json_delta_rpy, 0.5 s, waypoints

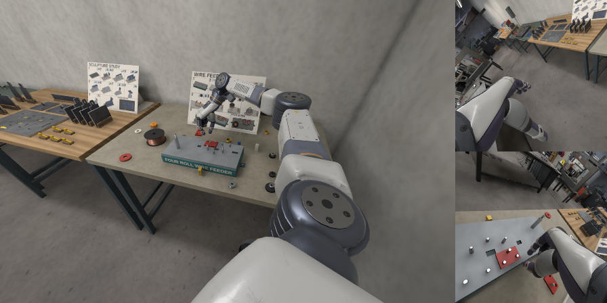R 547 -533 99, -5 5 -100, 54 84 1, 5, tips 15 32 125, 16 61 126, 6 44 73, -10 40 65, -22 40 58. L 515 366 574, 0 0 -100, -100 0 0, 96, tips 15 12 123, 21 -106 124, 4 -106 125, -13 -107 122, -28 -104 102. Base. Head -55 40. Camera 99 -69 508, 45 -63 -64, -81 -58 0

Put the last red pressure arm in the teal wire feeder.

{"right": {"position": {"x": 82.0, "y": -56.7, "z": -6.1}, "rotation": {"roll": -2.0, "pitch": -2.0, "yaw": -46.3}, "thumb": {"thumb_x": 0.0, "thumb_y": -0.2, "thumb_z": 0.0}, "index": {"index_x": -0.1, "index_y": 0.0, "index_z": 0.0}, "middle": {"middle_x": 0.0, "middle_y": 0.0, "middle_z": 1.3}, "ring": {"ring_x": 0.0, "ring_y": 0.0, "ring_z": 1.0}, "little": {"little_x": 0.6, "little_y": -1.0, "little_z": 1.6}}, "base": {"forward": 0.0, "left": 0.1, "turn_left": 0.0}, "head": {"pan": 0.1, "tilt": -0.1}}
